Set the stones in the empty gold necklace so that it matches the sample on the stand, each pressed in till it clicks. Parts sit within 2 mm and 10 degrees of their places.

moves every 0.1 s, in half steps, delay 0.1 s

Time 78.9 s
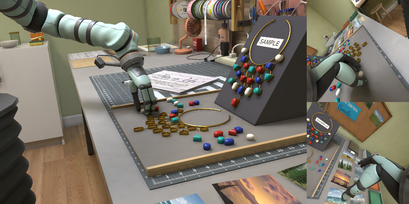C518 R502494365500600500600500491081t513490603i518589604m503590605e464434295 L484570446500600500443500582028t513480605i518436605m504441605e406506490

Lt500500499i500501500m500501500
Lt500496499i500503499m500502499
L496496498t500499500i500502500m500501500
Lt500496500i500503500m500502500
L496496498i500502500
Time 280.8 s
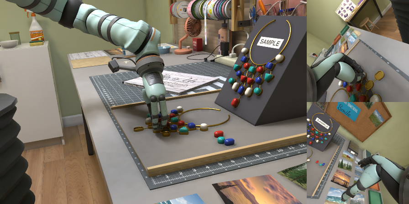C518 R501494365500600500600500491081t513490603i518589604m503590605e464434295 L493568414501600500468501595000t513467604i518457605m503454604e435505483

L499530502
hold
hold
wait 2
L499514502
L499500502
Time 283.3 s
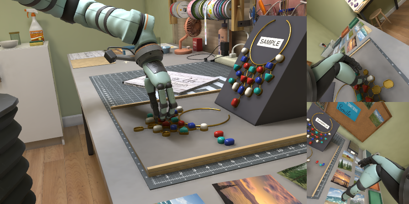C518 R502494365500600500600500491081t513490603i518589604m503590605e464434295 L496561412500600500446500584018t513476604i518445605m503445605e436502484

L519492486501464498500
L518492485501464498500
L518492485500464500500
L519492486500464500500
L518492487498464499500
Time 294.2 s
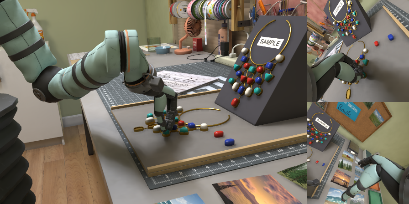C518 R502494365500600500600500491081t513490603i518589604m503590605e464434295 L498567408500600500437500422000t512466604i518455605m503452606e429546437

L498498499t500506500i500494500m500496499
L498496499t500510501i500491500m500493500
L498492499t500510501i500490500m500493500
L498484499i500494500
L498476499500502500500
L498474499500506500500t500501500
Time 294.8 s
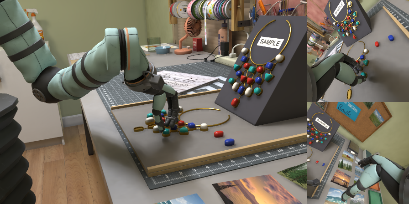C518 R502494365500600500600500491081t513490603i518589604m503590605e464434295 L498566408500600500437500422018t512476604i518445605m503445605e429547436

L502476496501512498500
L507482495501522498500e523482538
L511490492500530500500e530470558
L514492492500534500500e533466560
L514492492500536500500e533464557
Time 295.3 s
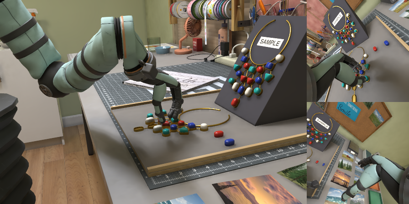C518 R502494365500600500600500491081t513490603i518589604m503590605e464434295 L500561407500600500425500434020t512477604i518445605m503445605e433543442

L516490491499534502500e531462551
L517490489499534502500
L516492488500534500500
L515492490498534499500
L516492491498534499500
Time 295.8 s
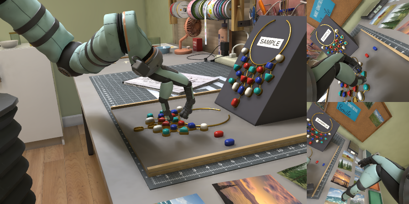C518 R502494365500600500600500491081t513490603i518589604m503590605e464434295 L505560404500600501407500462020t512477604i518444605m503445605e441533455

L517492489500536500500
L517494489500534500500
L516494488498534499500
L515494490498534499500
L516494491500534500500
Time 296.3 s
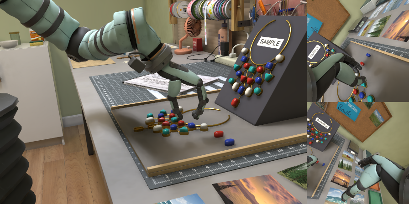C518 R502494365500600500600500491081t513490603i518589604m503590605e464434295 L510559402500600500400500495020t512477604i518444605m503445605e445525462

L516496491500534500500e516472516
L516498488500534500500
L516498488500534500500
L516498488500534500500
L515498490500534500500
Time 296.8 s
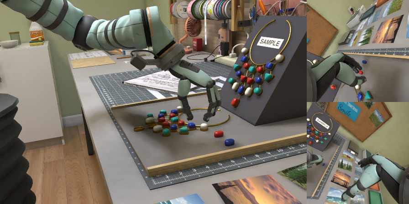C518 R502494365500600500600500491081t513490603i518589604m503590605e464434295 L515559399500600501404500528020t512477604i518444605m503445605e449519466

L515498490498536499500
L515500490498534499500
L516500491500534500500
L517500489500534500500
L516500488500534500500
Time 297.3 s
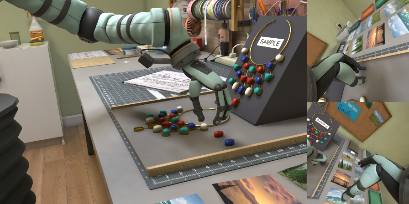C518 R502494365500600500600500491081t513490603i518589604m503590605e464434295 L520560397500600500419500558020t512477604i518444605m503445605e453514466

L515502490500534500500
L515502490500534500500
L516500488500534500500
L516502488500536500500
L514502492501536498500
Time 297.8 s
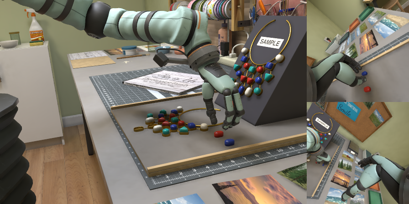C518 R502494365500600500600500491081t513490603i518589604m503590605e464434295 L525561394500600500442500581020t512477604i518444605m503445605e458511462

L511500492501532498500
L506498494500526500500
L503496495500518500500
L499498497
L498498499501502498500
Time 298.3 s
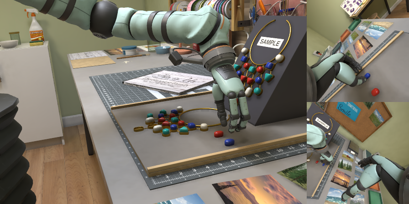C518 R502494365500600500600500491081t513490603i518589604m503590605e464434295 L528562392500600499466500594020t512477604i518444605m503445605e463511456

L498498499
hold
hold
L496522498500498500500
L496542495500496500500
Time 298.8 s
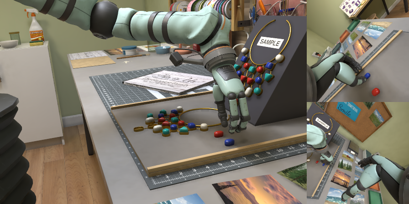C518 R502494365500600500600500491081t513490603i518589604m503590605e464434295 L528563392501600500467500594020t512477604i518444605m503445605e463511456

L496532495
L498512499
L496502498
hold
hold
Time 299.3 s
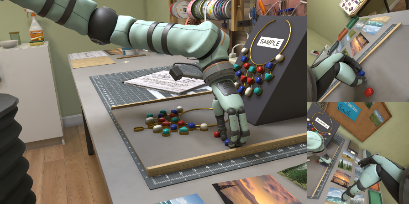C518 R502494365500600500600500491081t513490603i518589604m503590605e464434295 L528570392500600500465500594020t512477604i518444605m503445605e462515454

hold
Lt500495500i500504500m500505500
hold
Lt500495500i500504500m500505500
Lt500495500i500504500m500505500
Lt500496500i500504500m500505500
Lt500501500i500505500m500500499
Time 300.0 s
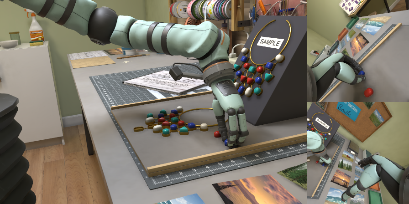C518 R502494365500600500600500491081t513490603i518589604m503590605e464434295 L528570392500600500465500594010t513472605i518449605m503450605e462515454

L496496498t500496499i500501499m500501499
Lt501494498i500501499m500501499
L498496499t501492498i500501499m500503500
L498492499i500503499
L498486499t500495499
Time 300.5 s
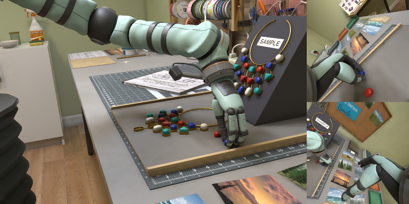C518 R502494365500600500600500491081t513490603i518589604m503590605e464434295 L528570392500600500465500594008t513471605i518449605m503450606e462515454

L496478498
L493474501
L487472507
L474476518
L459482530
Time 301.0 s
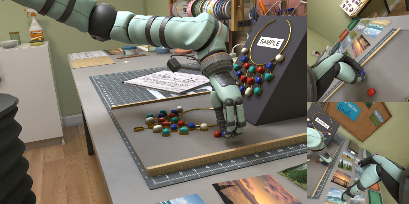C518 R502494365500600500600500491081t513490603i518589604m503590605e464434295 L527565393501600500465500594008t513471605i518450605m503451606e461512457

L446486539
L435488547501502503500
L429492550
L429498550
L431504551
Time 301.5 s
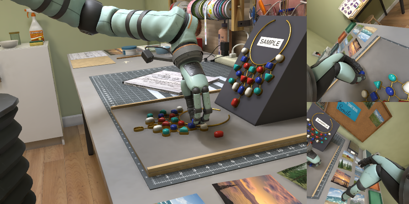C518 R502494365500600500600500491081t513490603i518589604m503590605e464434295 L512562404500600500466500594008t513471605i518450605m503451606e450509472

L431506551500502500500
L435510547
L444510540
L459508530
L471504519
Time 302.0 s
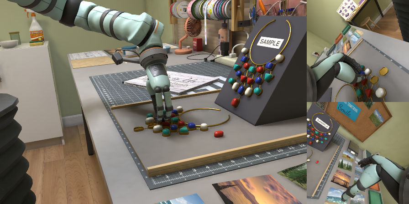C518 R502494365500600500600500491081t513490603i518589604m503590605e464434295 L494564418500600500467500594008t513471605i518450605m503451606e433503485

L484502509
hold
L498498499
hold
hold
hold
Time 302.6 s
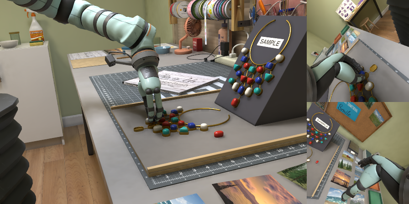C518 R502494365500600500600500491081t513490603i518589604m503590605e464434295 L490566421500600500467500594008t513471605i518450605m503451606e430501487

hold
Lm501503498
hold
hold
L498500499500510500500
L498502499500520500500
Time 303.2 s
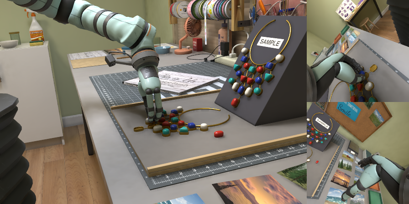C518 R502494365500600500600500491081t513490603i518589604m503590605e464434295 L490566421500600500468500595008t513471605i518450605m504451605e430501487

L498502499500522500500
L498502499500520500500
L498504499500514500500
L497506496
L496508498
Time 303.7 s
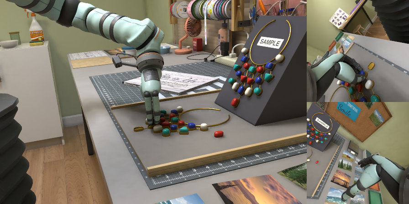C518 R502494365500600500600500491081t513490603i518589604m503590605e464434295 L490568421500600499484501599008t513471605i518450605m504451605e432504485

L498506499
L498502499
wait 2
L498500499t500497499i500501500m500501500
L498498499t500499500i500499500m500499500
Lt500501500
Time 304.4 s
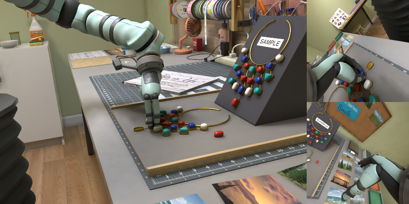C518 R502494365500600500600500491081t513490603i518589604m503590605e464434295 L490569421500600499484501599008t513472605i518450605m504451605e432505485

L498496499t500502500i500498500m500498500
Lt500502500i500498500m500497500
Lt500502500i500498500
L498492499i500499500m500497500
L496488498501496498500i500501500
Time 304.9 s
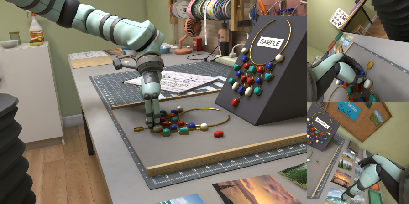C518 R502494365500600500600500491081t513490603i518589604m503590605e464434295 L490569421500600499484501599013t513474605i518448605m504450605e432504485

L497490496501484498500i500501500
L496494498500474500500
L496496498500482500500t500500499i500499500
L498496499500494500500
hold
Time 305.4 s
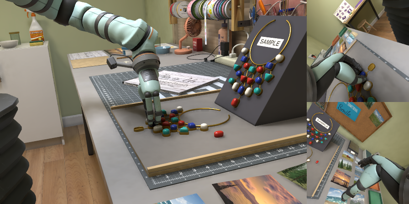C518 R502494365500600500600500491081t513490603i518589604m503590605e464434295 L490567420500600500471500596015t513475605i518448605m504447605e430503486

Lm499500500
Lt500498500i500502500m499502500
Lt500496500i500504500m500504500
Li500504500m500504500
Lt500496500i500505500m500504500
Lt500496500i500505500m500504500
